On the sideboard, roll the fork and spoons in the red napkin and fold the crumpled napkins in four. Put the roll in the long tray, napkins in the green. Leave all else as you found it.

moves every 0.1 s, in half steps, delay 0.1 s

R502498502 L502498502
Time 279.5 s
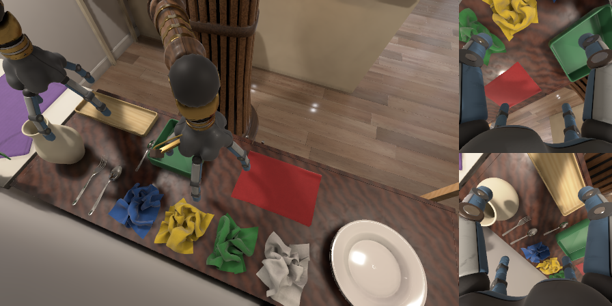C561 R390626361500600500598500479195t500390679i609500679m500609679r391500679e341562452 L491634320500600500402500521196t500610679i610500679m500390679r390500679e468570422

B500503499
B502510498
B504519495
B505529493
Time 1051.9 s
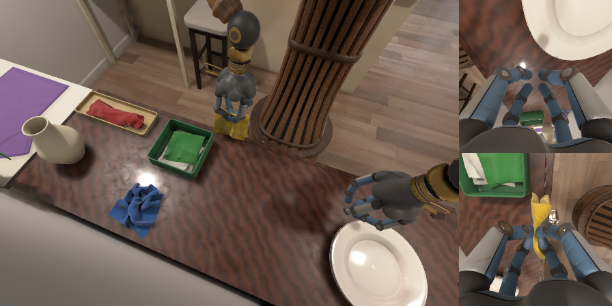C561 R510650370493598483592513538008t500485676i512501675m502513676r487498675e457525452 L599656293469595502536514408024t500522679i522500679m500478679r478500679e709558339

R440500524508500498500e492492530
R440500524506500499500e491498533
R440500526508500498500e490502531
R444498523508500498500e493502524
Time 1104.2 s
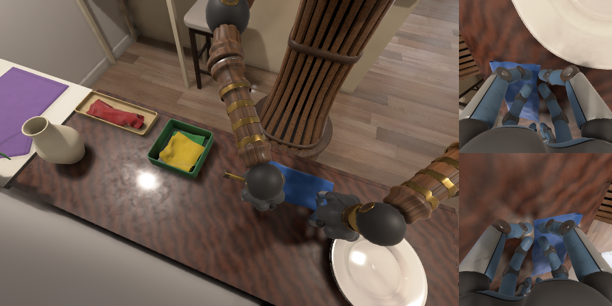C561 R536675312515596524589476539023t500478679i522500679m500521679r478500679e506576393 L584675292506596528536524410025t500522679i522500679m500478679r478500679e657575336

R498482500495500503500 L498482500495500503500
R498484498497500503500 L500482498495500503500
R500486500496500501500 L500486500496500501500
R500490502 L500492502496500501500
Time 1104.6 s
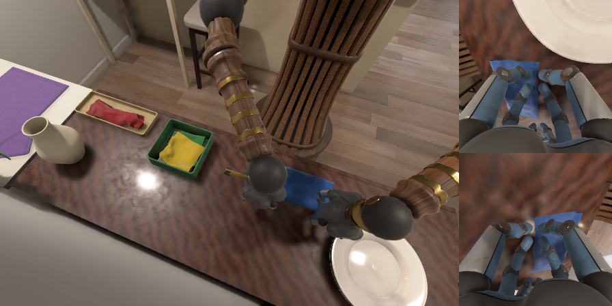C561 R535672311513597520590479539024t500478679i522500679m500521679r478500679e502574395 L584671291505597524536521409025t500522679i522500679m500478679r478500679e661573336

R500494502498500500500
R500498502 L500496502
hold
hold
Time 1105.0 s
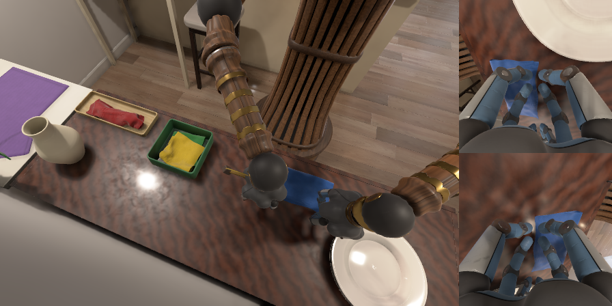C561 R535671311513597519590480540024t500478679i522500679m500521679r478500679e501573396 L584671291504597522536520409025t500522679i522500679m500478679r478500679e662572335

hold
R505498505500506500500t500499500i501500500m500502500r499500500 L509492504497498505500e512494497
R510496506498512502500t500497500i503500500m500503500r497500500 L520486506494498510500t500501500i502500500m500499500r499500500
R514496507497518505500t500496500i504500500m500504500r496500500 L532478507489496515500
R516496507495522507500 L539472510488494519500t500502500i502500500m500498500r498500500
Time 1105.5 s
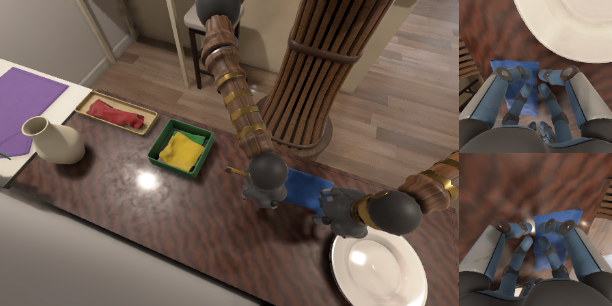C561 R536671311513597518591481535026t500477679i522500679m500523679r477500679e500573396 L585669292501598520536519409025t500522679i522500679m500478679r478500679e668570335

R518496506497524505500t500496500i505500500m500505500r496500500 L541470511486494521500
R518496506497524505500i503500500m500503500e500496500 L540472516486496521500t500502500i502500500m500498500r497500500
R516498507497524505500t500495500i505500500m500505500r495500500e500492498 L540478522488498521500e594496518
R516496507495524505500t500498500i503500500m500503500 L537484529488498519500t500502500i503500500m500498500r498500500
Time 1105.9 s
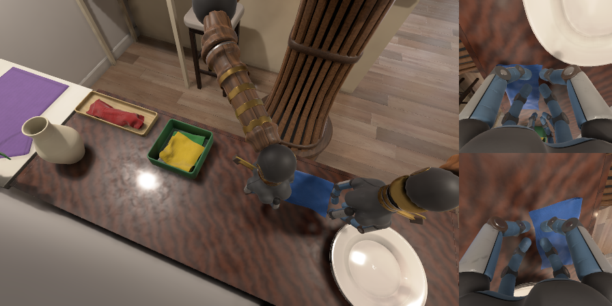C561 R540671312512598514597486519035t500472679i527500679m500527679r473500678e497571398 L594664294485598509537514408029t500524679i524500679m500476679r476500679e693567336

R516496507495524505500t500495500i506500500m500505500r494500500 L534490533489500517500i502500500
R516496507497524505500t500497500i503500500m500503500r497500500 L533494538491502514500t500502500i502500500m500498500r498500500
R516498507497524507500t500494500i506500500m500506500r494500500 L533496540491502514500e568510528
R518498506497524505500t500497500i503500500m500503500r497500500 L531496538491502514500t500502500i502500500m500498500r498500500
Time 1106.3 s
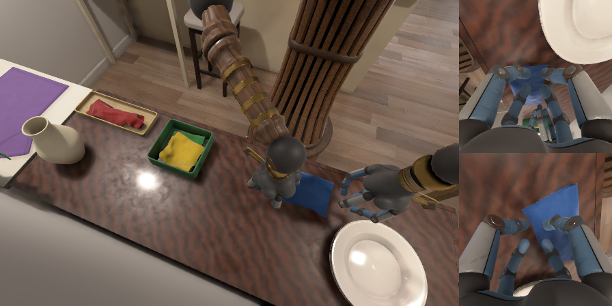C561 R543670313510599509599490503044t500468679i532500679m500531679r468500678e495569398 L600661299474596501536511407033t500526679i526500679m500474679r474500679e713567342

R518496506497524505500t500495500i506500500m500506500r494500500 L531494538491502514500
R514496509497524505500t500497500i503500500m500503500r497500500 L531494540491502514500t500502500i502500500m500498500r498500500
R516498509495524505500t500495500i506500500m500506500r494500500e505490495 L531496540489502515500
R516498507495524507500t500497500i503500500m500503500r497500500 L531496540489502515500t500502500i502500500m500498500r498500500
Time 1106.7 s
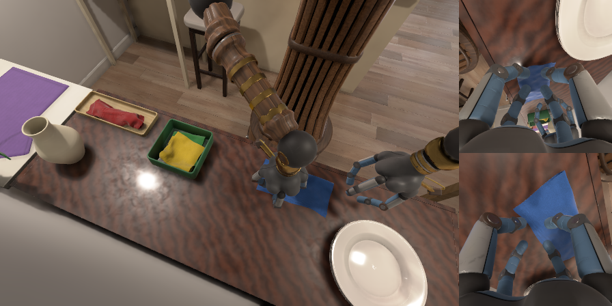C561 R547670314506600505599494484054t500463679i537500679m500537679r463500678e495568398 L607660307463593494534507406037t500528679i528500679m500472679r472500679e729569350

R516496507497524507500t500495500i506500500m500506500r494500500 L531496538491502514500m500498500e559518546
R516498507497524505500t500497500i503500500m500503500r497500500 L531496536491502514500i502500500m500498500r498500500
R516498507497524505500t500495500i506500500m500506500r494500500 L526496535492502512500t500501500
R516500507498524502500t500497500i503500500m500503500r497500500 L521496530494502510500
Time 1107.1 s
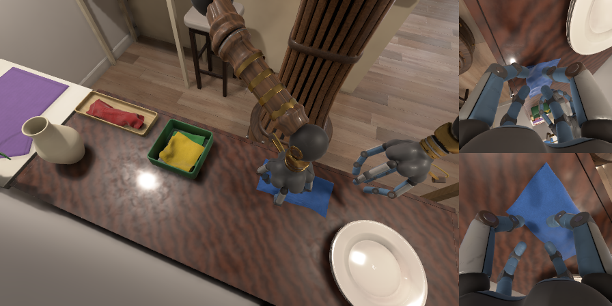C561 R551670315502600501593499463066t500457679i543500679m500542679r457500678e496565397 L615659316452586486531503405041t500530679i530500679m500470679r470500679e744573361

R515502505498524502500t500494500i506500500m500506500r494500500 L515496519495502507500
R516504507498522500500t500497500i503500500m500503500r497500500 L509500512497500505500
R516504507500522500500t500495500i506500500m500506500r494500500e514502491 L502500508498500502500
R516504507500524500500t500497500i503500500m500503500r497500500 L501498504
